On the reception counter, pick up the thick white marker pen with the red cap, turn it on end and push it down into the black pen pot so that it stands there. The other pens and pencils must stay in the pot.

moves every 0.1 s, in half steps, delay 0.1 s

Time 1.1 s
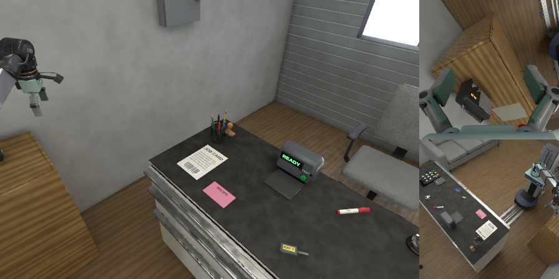C539 R339624459493600503528505404096e340578435

hold
B503500500
B511500500
B521500500
B532500500
B542500500
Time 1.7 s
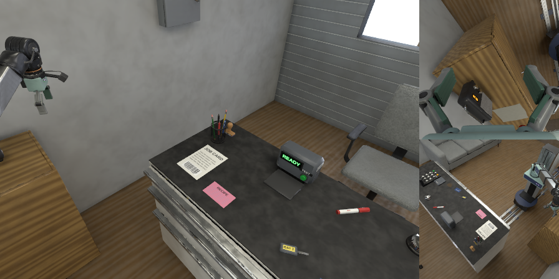C539 R343624463493600504528505404096e343578438

B551500500
B557499500
B562499500
B566500500
B568500500
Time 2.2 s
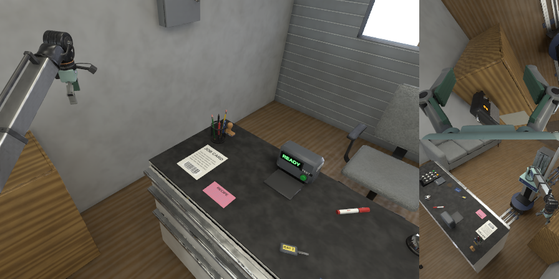C539 R365624484493600504528505404096e363578457

B568500500
B566500500
B562499500
B557499500
B551500500
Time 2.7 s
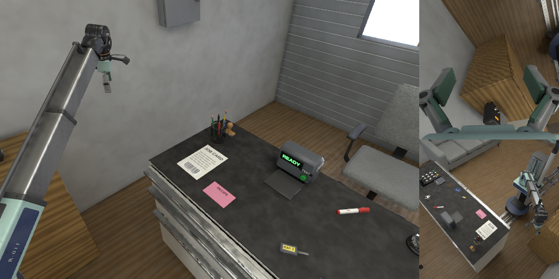C539 R392624510493600503528505404096e393578486

B543500500
B534500500
B524500500
B513500500
hold
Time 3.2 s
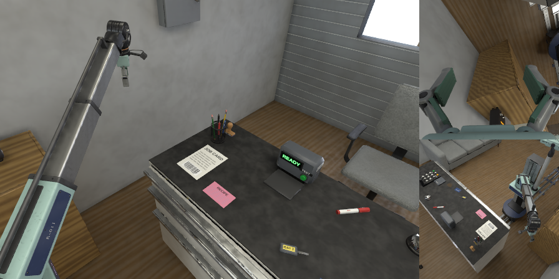C539 R404624522493600503528505404096e405578498

hold
hold
hold
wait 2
R523504488501492494500
R550508475501482488500
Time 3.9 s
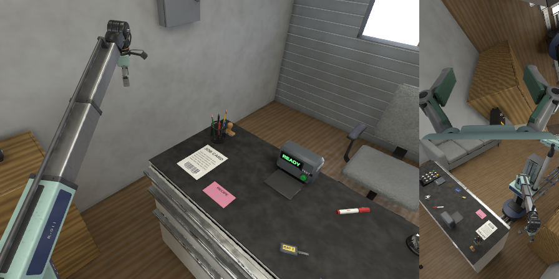C539 R404624522493600503528505404096e404578498

R583512459502472482500
R606516446500464476500
R619518439500460472500
R625520435497456470500
R627520435497456470500
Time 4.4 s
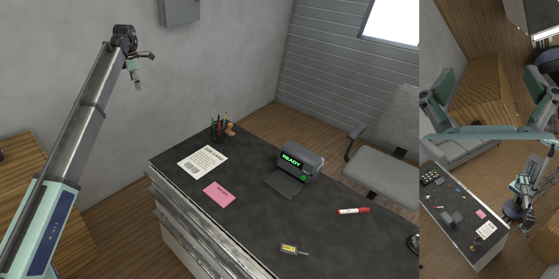C539 R421627513506600504548501412096e414581488

R629520434495456470500
R629520434493456470500
R629520434491456469500
R631520434489456469500
R631520434487458469500
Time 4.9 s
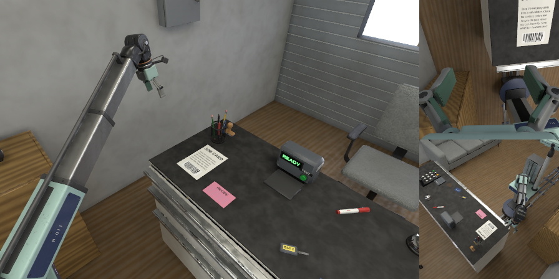C539 R444630502523597505569488428096e425586477

R631520432485458471500
R631520432485458471460
R631520432483458471460
R633520432481458472460
R633520432479458472500
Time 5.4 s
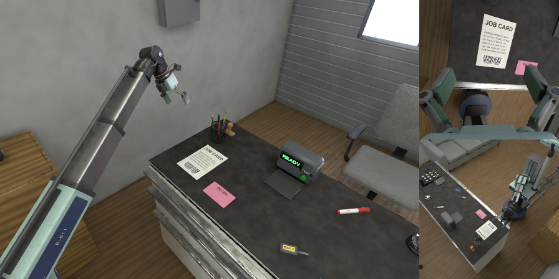C539 R470634488540592506582468453096e439593464

R632520430479458472464
R634520430478460474500
R634520430476460474500
R636520430474460474500
R636520430474460474500
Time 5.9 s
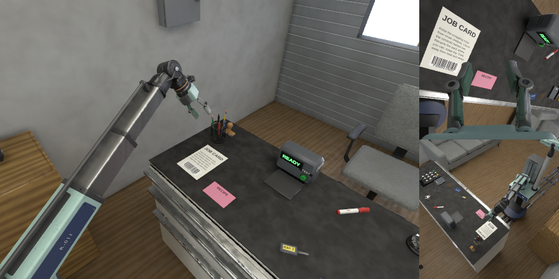C539 R496638475554584507584448483050e455600451

R636520430472462476500
R636520430472462476500
R636522430470464477500
R636522428470464479500
R636522428468464481500
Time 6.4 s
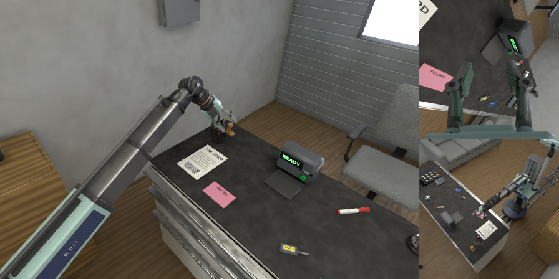C539 R523643461565576508574435515050e473608438

R638520428466466481500
R638522430466466483500
R636522430467466485500
R636522428465466487500
R636522428465466489500
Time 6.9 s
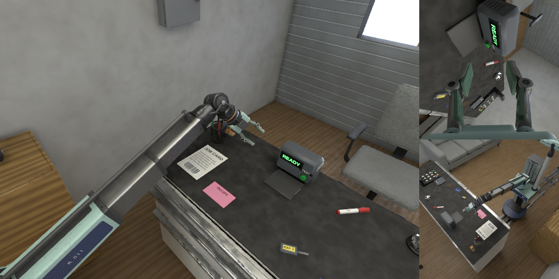C539 R550647447572569508559434546050e493615425

R636526430465468491500
R636526430463468491500
R634530430463468491500
R632536430463466491500
R632540430461466491500
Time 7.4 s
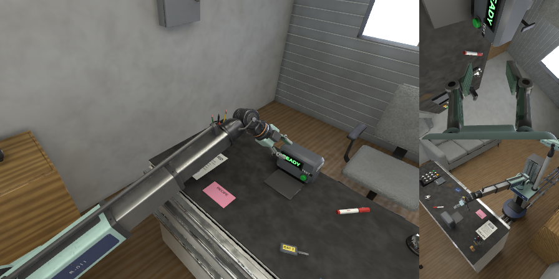C539 R577652433574567508541445573050e516621414

R630544430461466491500
R631550432461468491500
R629558432459468492500
R625564433459468492500
R621572435459468494500
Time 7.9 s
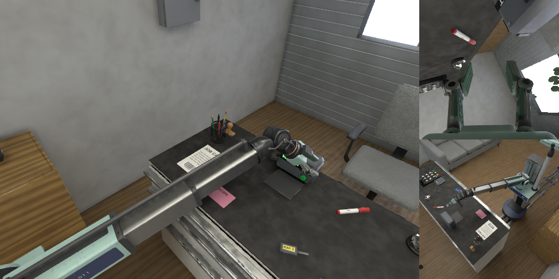C539 R603661419576565508520466592050e539630403

R617578437459468494500
R609584442459470494500
R590578452463474495500
R569566464472480496500
R542542478482488498500
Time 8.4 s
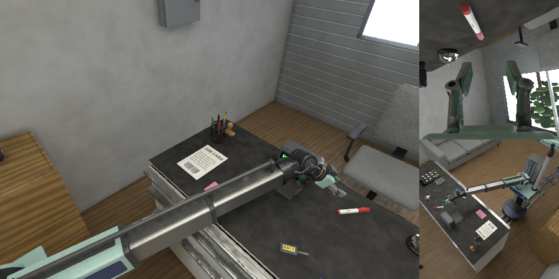C539 R626676408577563506498492600050e559644393

R521524488
hold
hold
hold
R504520496500498500484
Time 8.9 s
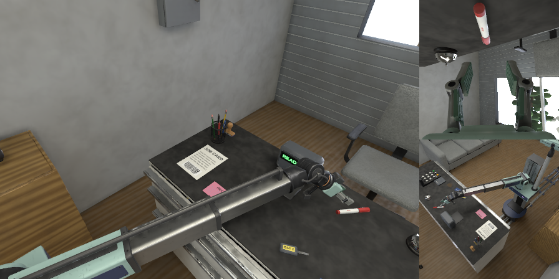C539 R631682405577563505493500600050e564649391

R507544493500496500500
R513572489500494500500
R515588487
R513588489500496500500
R507578491
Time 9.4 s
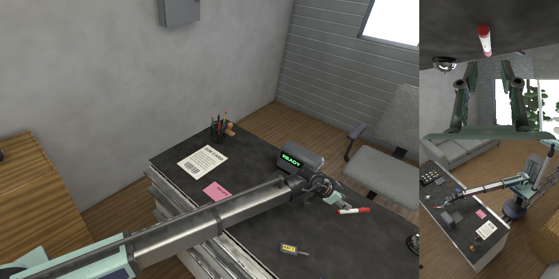C539 R633692403577563507490500600034e566656389

R503560494
R502540496
R502524498
hold
hold
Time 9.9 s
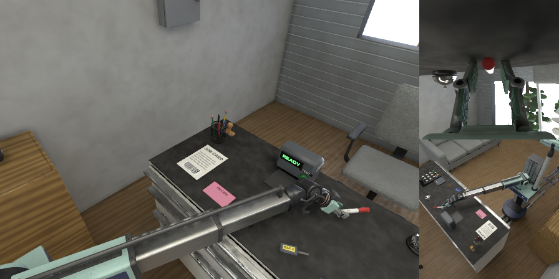C539 R634702402577563508490500599034e567667388

R500500500500500500466
hold
hold
hold
hold
hold
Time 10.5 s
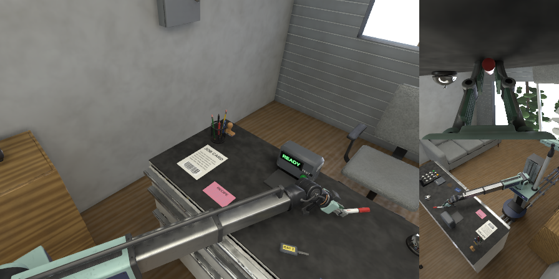C539 R634702402577563508490500599016e567667388

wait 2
R496476502504504502500
R492448505510508503500
R481410510518516502500
R467386517526524504500
R456372522532530503500
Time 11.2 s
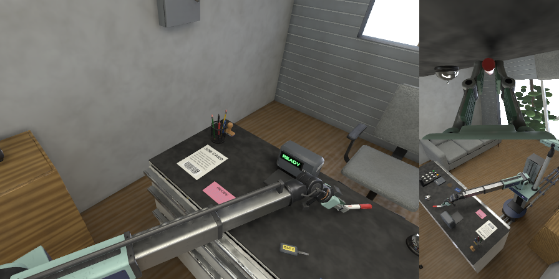C539 R631692403577563508497492600016e565657389

R446370527537532505500
R441374531537534505500
R437384534539536505500
R431394538538536503500
R427406543538536503500
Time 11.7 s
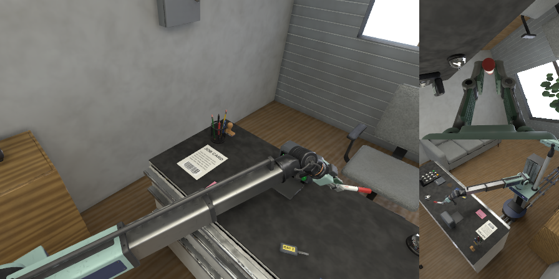C539 R621669409577564506518470594016e557639394

R422418547538536503500
R420430549538536503500
R416438554538536503500
R413448558538536503500
R409454562538536503500
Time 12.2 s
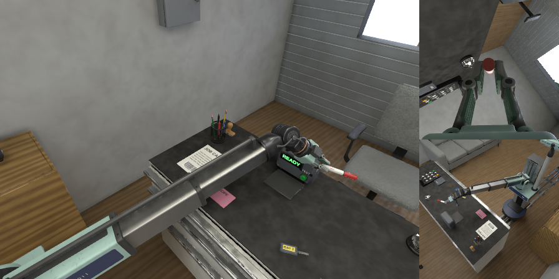C539 R606654418577564504539448576016e543625402

R407460562538536503500
R405466565538536503500
R404470567540536500500
R402472567540536500500
R402478569540536500500
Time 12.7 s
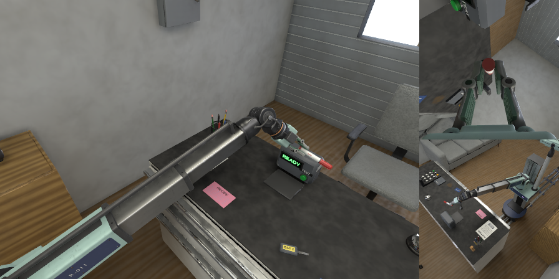C539 R587647431577564502556432548016e526618414

R402480571538536501500
R400482571538536503500
R400482573538536503500
R400484573538536503500
R402486573538536503500
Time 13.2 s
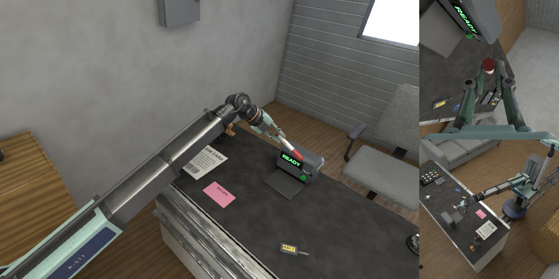C539 R567643445576565500564424513016e508614427

R402486573538536503500
R402486575538536503500
R402488575538536503500
R402490577539536505500
R404490577539538505500
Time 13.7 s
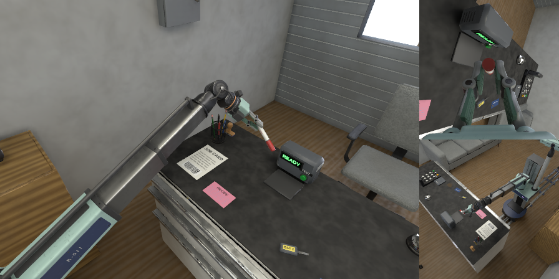C539 R546640461575566498564427474016e489610444

R404490577539538505500
R404492577537538505500
R405494579537538505500
R405494579537538505500
R407496579537538507500
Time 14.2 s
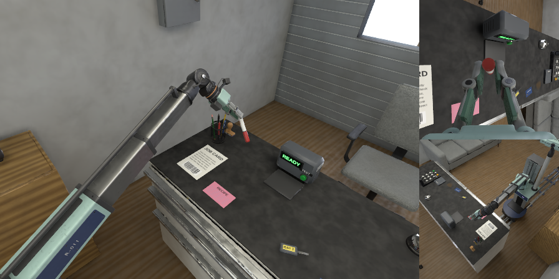C539 R529638475573569496556438444016e477608456

R407498581537538507500
R409502582537538507500
R411504582535538505500
R413508584535540505500
R413510584534540503500
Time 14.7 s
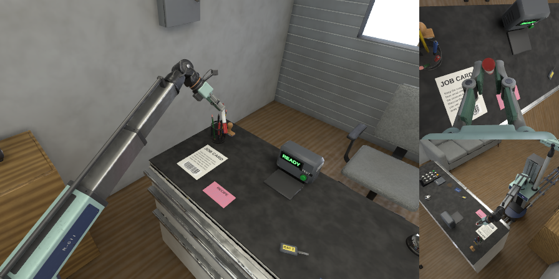C539 R510639493569573495537459417016e460605474

R415512586534540503500
R417514588534540503500
R420518589534540503500
R422522589534540503500
R424526589532540503500
